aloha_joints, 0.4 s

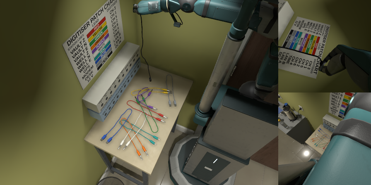R joints -94 -4 93 17 -64, 40 584 1493, 49 74 -46, -77 62 18, 1, tips 16 35 124, 16 57 125, 7 45 62. Torso joints 713. Base. Camera -654 192 2004, 49 29 -82, 46 -89 -4
[-1.645, -0.075, 1.620, 0.292, -1.120, 0.01, 0.016, 0.035, 0.124, 0.016, 0.057, 0.125, 0.007, 0.045, 0.062, 0.713, 0.000, 0.000, 0.000]

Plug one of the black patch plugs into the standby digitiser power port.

[-1.639, -0.074, 1.622, 0.296, -1.120, 0.00, 0.019, 0.064, 0.111, 0.022, 0.029, 0.111, 0.007, 0.045, 0.063, 0.713, 0.000, 0.000, 0.000]
